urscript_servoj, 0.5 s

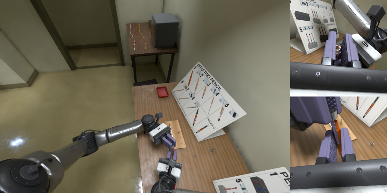R joints 73 6 -129 115 -18 -96 -76, 415 58 139, 92 33 -23, 38 -89 24, 12. L joints 17 28 -32 93 141 -70 -90, 426 84 194, -16 -93 33, -98 20 6, 13. Torso joints 388. Base. Camera 216 51 752, 46 43 -78, 68 -74 0
servoj([1.2790, 0.1051, -2.2505, 2.0102, -0.3113, -1.6789, -1.3177]) # right
rq_move(221) # right
servoj([0.2932, 0.4806, -0.5649, 1.6188, 2.4680, -1.2299, -1.5763]) # left
rq_move(220) # left
set_torso([0.388])
set_base([0.000, 0.000, 0.0000])

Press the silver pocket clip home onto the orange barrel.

rq_move(255) # right
servoj([0.2761, 0.4746, -0.5558, 1.6151, 2.4543, -1.2010, -1.5899]) # left
rq_move(254) # left
set_base([0.000, 0.000, -0.0002])
